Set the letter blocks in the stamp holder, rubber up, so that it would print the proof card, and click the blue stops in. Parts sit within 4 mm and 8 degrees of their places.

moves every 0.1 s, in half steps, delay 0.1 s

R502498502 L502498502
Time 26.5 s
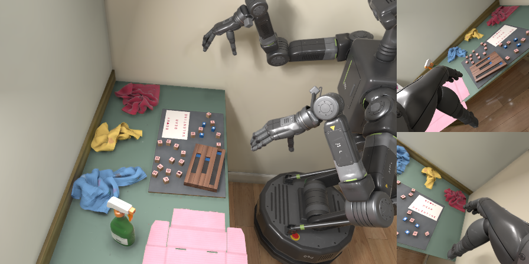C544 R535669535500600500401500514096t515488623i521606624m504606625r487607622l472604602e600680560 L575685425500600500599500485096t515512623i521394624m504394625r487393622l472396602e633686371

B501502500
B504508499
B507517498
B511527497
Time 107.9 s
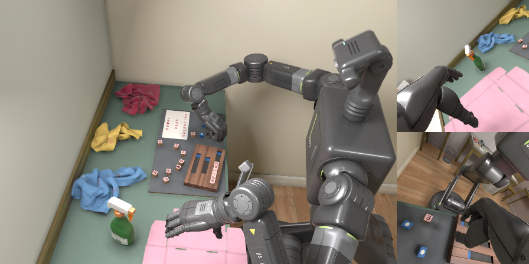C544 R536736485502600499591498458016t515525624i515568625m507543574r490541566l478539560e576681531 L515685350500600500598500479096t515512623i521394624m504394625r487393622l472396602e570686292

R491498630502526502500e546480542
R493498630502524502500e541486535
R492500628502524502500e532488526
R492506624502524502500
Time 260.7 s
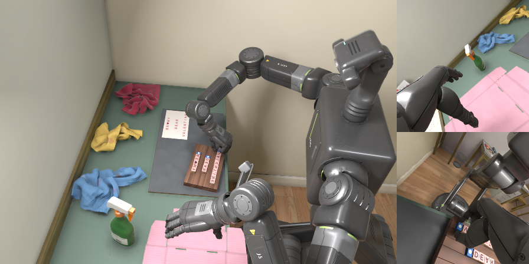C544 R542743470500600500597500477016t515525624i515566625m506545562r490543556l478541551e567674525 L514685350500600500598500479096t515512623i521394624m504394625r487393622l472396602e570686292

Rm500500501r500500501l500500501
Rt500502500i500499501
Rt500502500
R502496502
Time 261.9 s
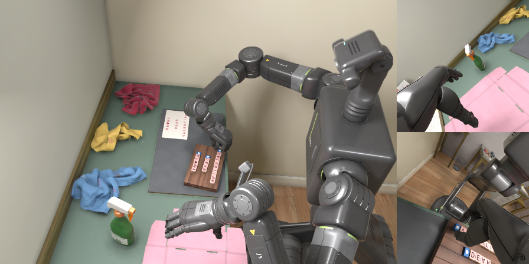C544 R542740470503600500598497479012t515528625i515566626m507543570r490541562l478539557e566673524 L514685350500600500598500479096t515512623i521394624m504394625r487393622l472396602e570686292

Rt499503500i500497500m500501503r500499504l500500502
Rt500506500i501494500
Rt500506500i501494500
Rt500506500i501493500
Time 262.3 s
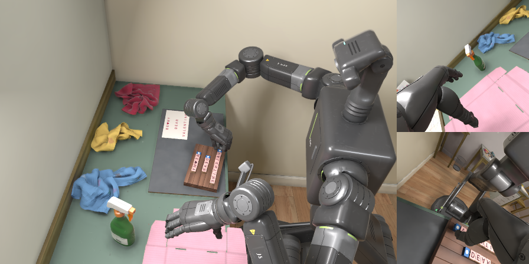C544 R542740470503600500598497479007t515531625i515562626m507543574r490540566l478539559e566673524 L514685350500600500598500479096t515512623i521394624m504394625r487393622l472396602e570686292

Rt500506500i501494500
Rt500505498i500495498
Rt500502500i500498500
R502502502
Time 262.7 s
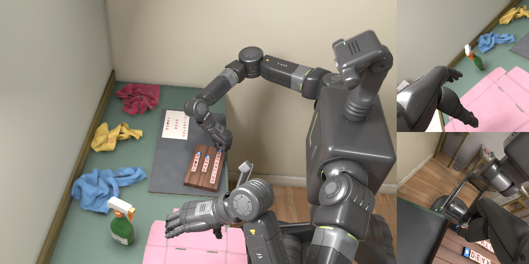C544 R542740470503600500598497479000t515538624i516555625m507543574r490540566l478539560e566673524 L514685350500600500598500479096t515512623i521394624m504394625r487393622l472396602e570686292

R504508501
R504514501
R504516503
R504518503498500498500
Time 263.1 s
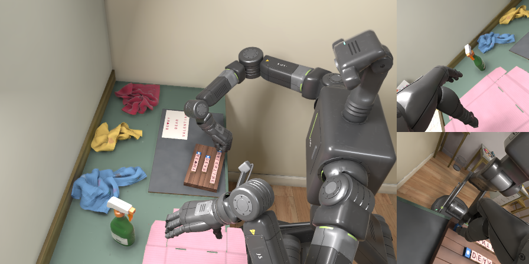C544 R542741470503600500598497479000t515538625i516555626m507543574r490540566l478539560e567674524 L514685350500600500598500479096t515512623i521394624m504394625r487393622l472396602e570686292

R506522503t500501499
R504526503499500494500i500500499
R505528505499498492500
R504528503
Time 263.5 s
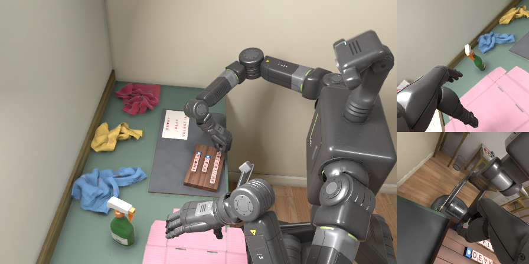C544 R542742470504600499598496479000t515539624i516556626m507543574r490540566l478539560e566675524 L515685349500600500598500479096t515512623i521394624m504394625r487393622l472396602e570686292

R506528503t501500500i501496499
R508528503t501505499i501491498m500500499r500500498l501500499
Rt502509497i502486495m500500497r500500497l501500497
Rt502510497r500500497
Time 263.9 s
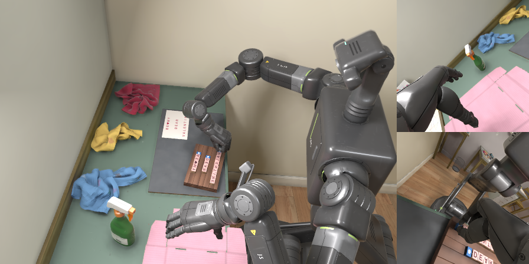C544 R542742470505600498598495479000t514539623i516555625m507543573r490540564l479539558e566675524 L515685349500600500598500479096t515512623i521394624m504394625r487393622l472396602e570686292

R506524503t502509497
R506518503t501502499i500497498m499500500r500500501l500500501
R506510503t500492501i499508500m499500502r500500502l500500502
R506504503t501487501i499513500m500500502r500500502
R506500503t501486502i499515501m500500502r500500502l500500502
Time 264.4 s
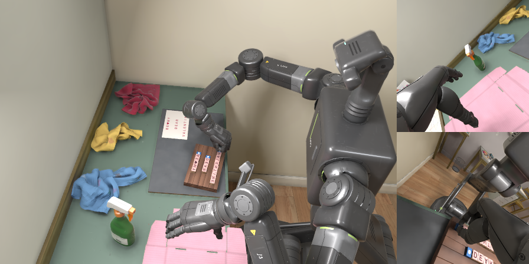C544 R542742470506600499598494479000t514537623i516557624m506544572r490540565l479539558e566675524 L515685350500600500598500479096t515512623i521394624m504394625r487393622l472396602e570686292

R504498503t501485502i499509501
R500492502t502486502i500503500m500500501
R500480502t501495501
R502462500500500502500t500502500i500499500e501474506
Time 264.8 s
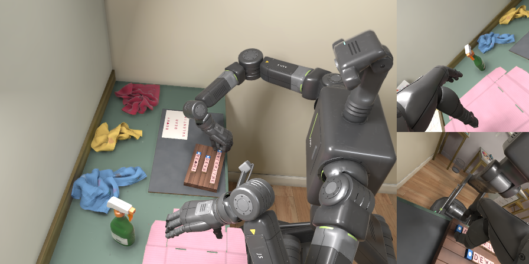C544 R543741471507600499598493479020t515522625i515569625m506544574r490540566l479539560e567675524 L515685350500600500598500479096t515512623i521394624m504394625r487393622l472396602e570686292

R504448501501500504500
R504448501501500508500t499503500
R504464501501500508500t500502500
R504484499501500508500
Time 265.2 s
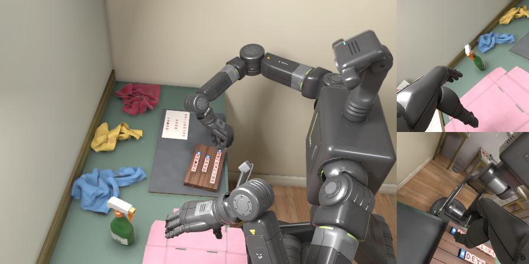C544 R543733471503600499598497479017t515525625i515568625m506544574r490540566l479539560e568669526 L514685350500600500598500479096t515512623i521394624m504394625r487393622l472396602e570686292

hold
R500498502
R500498502500500502500
hold
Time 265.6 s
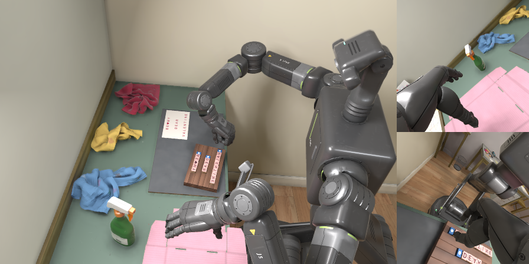C544 R543731470501600500598499479016t515525625i515568625m506544574r490540566l479539560e568669526 L514685350500600500598500479096t515512623i521394624m504394625r487393622l472396602e570686292

hold
R508490499t500498500i500502500
R513478494t500492500i500507500
R523458487t500487500i500513500
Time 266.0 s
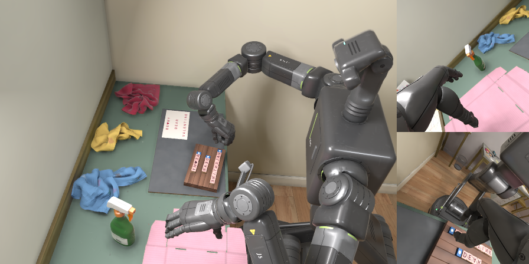C544 R543731470500600500598500479017t515524625i516569625m506544574r490540566l479539560e568668527 L514685350500600500598500479096t515512623i521394624m504394625r487393622l472396602e570686292

R532440482t500484500i499516500e505470507
R539428477t500483500i500517500e505462507
R541422475t500482500i500517500e505460505
R541422475t500482499i500516499e502464502
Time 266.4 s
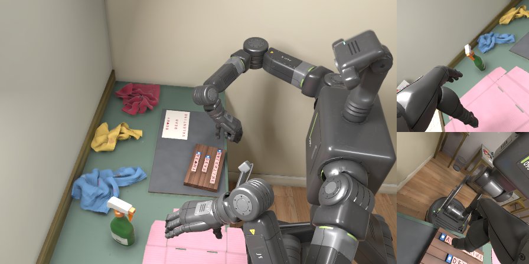C544 R548721467500600500598500479043t515508625i515587626m506544574r490540566l479539560e569664528 L514685350500600500598500479096t515512623i521394624m504394625r487393622l472396602e570686292

R541422476t500486498i500513498e502464500
R539424477e502464500
R538430479e502466498
R530444482e499474496
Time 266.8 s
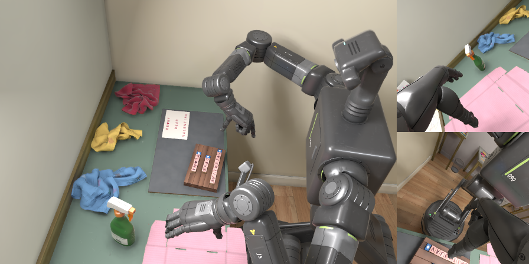C544 R556705462500600500598500479071t515489623i515605624m506544574r490540566l479539560e570655528 L515685350500600500598500479096t515512623i521394624m504394625r487393622l472396602e570686292

R521462489e499482496
R509482495e500488498
Re500498500
R502500502
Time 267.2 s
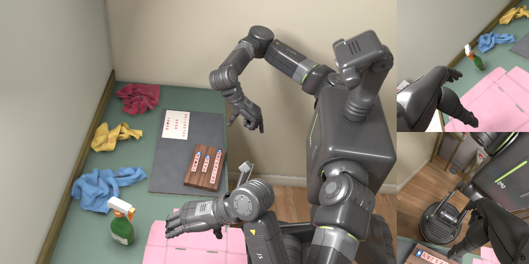C544 R559699459500600500598500479072t515488623i515605624m506544574r490540566l479539560e570652528 L515685350500600500598500479096t515512623i521394624m504394625r487393622l472396602e570686292

hold
hold
hold
hold
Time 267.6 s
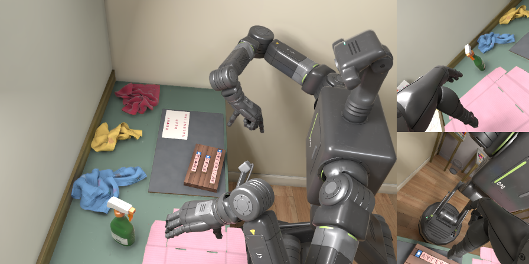C544 R559699459500600500598500479072t515488623i515605624m506544574r490540566l479539560e570653528 L515685350500600500598500479096t515512623i521394624m504394625r487393622l472396602e570686292

hold
hold
hold
hold
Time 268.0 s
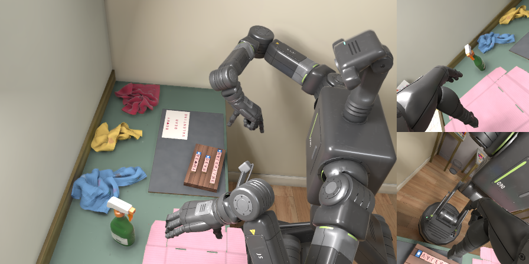C544 R559699459500600500598500479072t515488623i515605624m506544574r490540566l479539560e570653528 L515685350500600500598500479096t515512623i521394624m504394625r487393622l472396602e570686292

hold
hold
hold
hold
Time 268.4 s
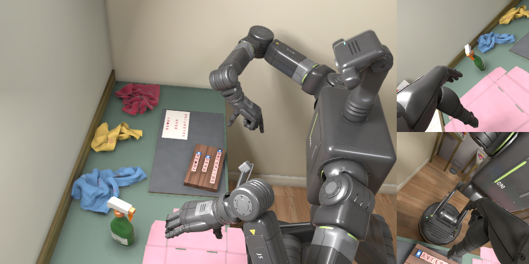C544 R559699459500600500598500479072t515488623i515605624m506544574r490540566l479539560e570653528 L515685350500600500598500479096t515512623i521394624m504394625r487393622l472396602e570686292

done
